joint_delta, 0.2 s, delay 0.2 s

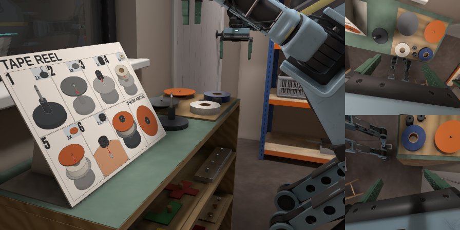R joints 123 74 -71 120 117 -95 126, 398 -295 170, -9 34 -94, 97 26 0, 110. L joints 155 19 -88 84 -60 105 -111, 478 69 323, 0 0 -100, 0 -100 0, 110. Torso joints 329. Base. Camera 101 1162 339, 36 -89 -29, -93 -38 1

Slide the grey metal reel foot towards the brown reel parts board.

R500499501500500500500500 L484543486555487475555460 B500500500
